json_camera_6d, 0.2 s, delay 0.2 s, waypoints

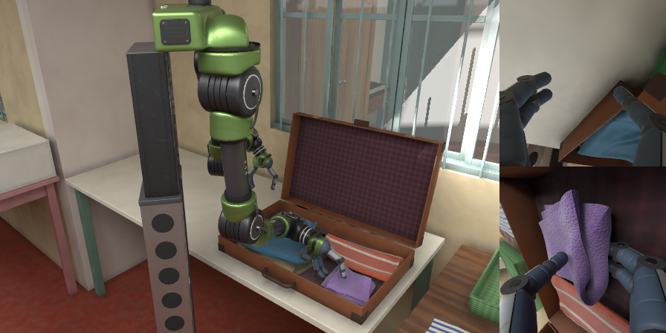R 286 362 1383, 52 85 -10, -56 43 71, 36, tips 0 -27 146, 12 25 146, -12 26 147. L 57 87 1888, 0 98 21, 95 7 -31, 77, tips 0 48 145, 12 -47 147, -12 -46 147. Base. Camera 1699, -2 -92 -39
{"right": {"position": [0.286, 0.362, 1.383], "rotation": [-0.648, 0.313, -0.694, -0.556, 0.428, 0.712], "gripper": 0.036, "thumb": [0.000, -0.027, 0.146], "index": [0.012, 0.025, 0.146], "middle": [-0.012, 0.026, 0.147]}, "left": {"position": [0.057, 0.087, 1.888], "rotation": [0.319, -0.196, 0.927, 0.948, 0.069, -0.311], "gripper": 0.077, "thumb": [0.000, 0.048, 0.145], "index": [0.012, -0.047, 0.147], "middle": [-0.012, -0.046, 0.147]}, "base": [0.000, 0.000, 0.000]}

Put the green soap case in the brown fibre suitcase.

{"right": {"position": [0.274, 0.359, 1.391], "rotation": [-0.649, 0.313, -0.694, -0.630, 0.290, 0.720], "gripper": 0.040, "thumb": [0.000, -0.029, 0.146], "index": [0.012, 0.028, 0.146], "middle": [-0.012, 0.028, 0.147]}, "left": {"position": [0.057, 0.087, 1.888], "rotation": [0.314, -0.196, 0.929, 0.949, 0.075, -0.305], "gripper": 0.077, "thumb": [0.000, 0.047, 0.145], "index": [0.012, -0.046, 0.147], "middle": [-0.012, -0.046, 0.147]}, "base": [0.000, 0.000, 0.001]}
